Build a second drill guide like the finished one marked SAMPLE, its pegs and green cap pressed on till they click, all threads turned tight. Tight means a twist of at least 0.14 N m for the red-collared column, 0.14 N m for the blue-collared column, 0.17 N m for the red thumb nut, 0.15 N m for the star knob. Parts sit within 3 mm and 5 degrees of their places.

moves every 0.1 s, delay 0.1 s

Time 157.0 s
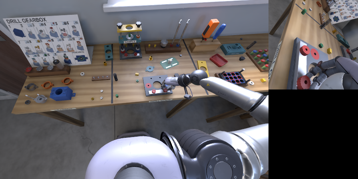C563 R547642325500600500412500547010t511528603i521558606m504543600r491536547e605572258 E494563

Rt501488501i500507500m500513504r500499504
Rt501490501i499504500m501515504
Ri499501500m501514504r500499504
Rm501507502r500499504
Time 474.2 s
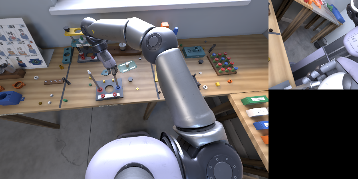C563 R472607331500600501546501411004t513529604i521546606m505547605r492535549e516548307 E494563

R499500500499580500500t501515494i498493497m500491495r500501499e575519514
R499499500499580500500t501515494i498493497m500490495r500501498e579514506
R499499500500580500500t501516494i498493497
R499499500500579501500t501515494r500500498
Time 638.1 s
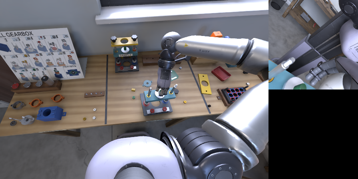C563 R530608306500600500484500401020t513523605i520555605m506556605r492534555e587547287 E494563

R499501501m500495500
R499502501t500505500i500495500m500495500
Rt500505500i500495500m500495500
R499503500t500503500i500497500m500498500
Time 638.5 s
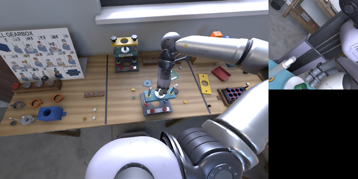C563 R530608306500600500484500401010t513528605i520551605m506551605r492534555e587547287 E494563

R499503499t501513495i499494498m499494497r500500499
R499504499t500502500i500498500m500498500r500500501
R499504499t502515494i499492497m499492497r500500499
R499505500t502518491i498490496m499491496r500500498
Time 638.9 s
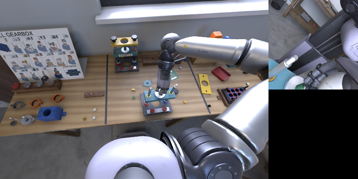C563 R530609306500600500484500401000t513536603i520546605m505546604r492534555e587548287 E494563

R499509500t502517492
R499511500t502512494i498492497m500495497r500500497
R499512500
R499513501t502511494i498491496r500500498
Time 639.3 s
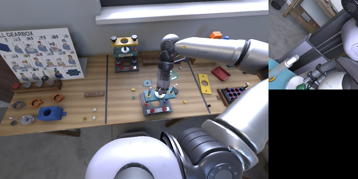C563 R530610307500600501484501401000t514542600i520546605m504541601r492534552e587548288 E494563

Rt502512494i498490496m500495498r500500498
Rt501510496m500496499r500500498
Rt501509496i498491497m500497499r500500498
Rt501507497i497492497r500501498
Rt500505498i497493497m500498500
Rt500501500i498495498m500500501
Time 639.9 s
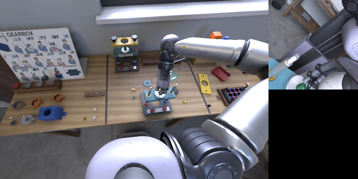C563 R530610307500600501484501401000t514543600i521546605m505541602r492534549e587548289 E494563

R499514500m500501501r500501499
R499516501
Rt500505499i498493498m500499500
Rt501510496i497490496m500496499r499501499
Rt502515492i497487494m500494497
Rt502513493i497488495
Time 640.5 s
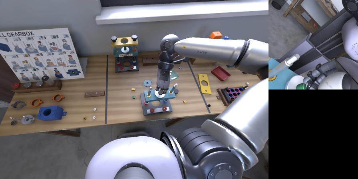C562 R530610307500600501484501401000t514543600i520546605m505541601r492535547e587548289 E494563

Rt501511495i498489496m500496499
Rt500506498i498492497m499498500
R500514501t500503500i498494498m499500501
R500505501t499498501i498497498m500503501r501499502
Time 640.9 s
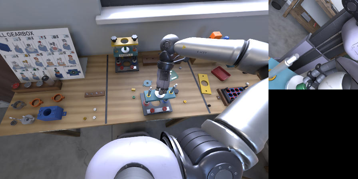C562 R530610307500600501484501401000t514543600i521546605m505540601r491536547e587548289 E494563

R500497500t499488504i499503500m500510503r501498505
R499494500t499481505i500508501m501514504r500499506
R499494500t499479505i500508501r500500506
Rt498482503m500510502r500499505
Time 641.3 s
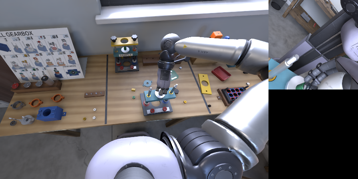C563 R530609306500600500484500401004t514533603i520551605m505549604r492535552e587547287 E494563

R499499499t499493501r500499503
R499504499t500499500m500501500
R499508500
R499511500
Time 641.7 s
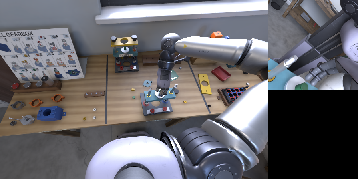C563 R530609306500600500484500401020t513523605i520555606m505556605r491534556e587547287 E494563

R499511500
R499508499
hold
hold
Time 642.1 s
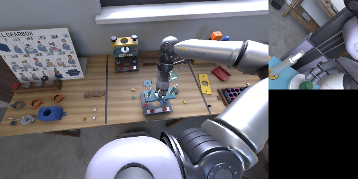C563 R530613306500600500484500401019t513523604i520555606m505555605r491534556e587548288 E494563

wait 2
Rt500505500i500494500m500495500
hold
Rt500505500i500494500m500495500
Rt500501500i499498500m500499500
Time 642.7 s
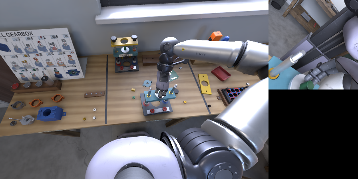C563 R530613306500600500484500401013t513526605i520551606m505552605r491534556e587548288 E494563

R499500500t500501499i499499499r500500499
Rm500500499
Rr500500498
hold
R499498500
hold
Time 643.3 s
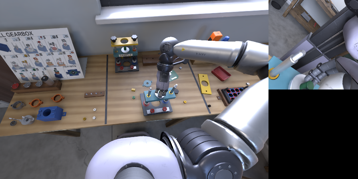C563 R530613306500600500484500401012t513527604i520551605m505552605r491534554e587548288 E494563

R499497500
R499496499
R499496499
R499496499
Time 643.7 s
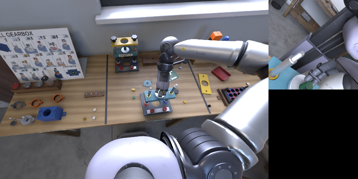C563 R530612306500600500484500401012t513527604i520551605m505552605r491534554e587548288 E494563

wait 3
Ri500499500
Rt500501500
Rt500499500i500501500m500501500
Rt500498500i500502500m500502500
Rt500496500i500504500m500504500
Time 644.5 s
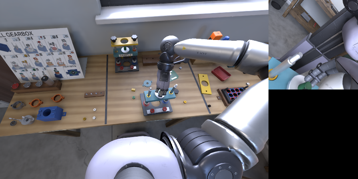C563 R530611306500600500484500401013t513526604i520551605m505552605r491534554e587548288 E494563

Rt500495500i500505500m500505500
Rt500494500i500508500m500507500r500500501
Rt500495500
Rr500500502
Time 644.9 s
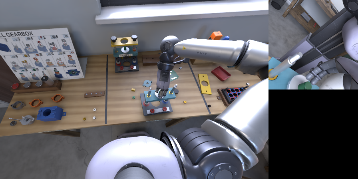C563 R530611306500600500484500401025t513521604i520558605m505559605r491534554e587548288 E494563

hold
R499498500
R499491500
R499484500
R499484499
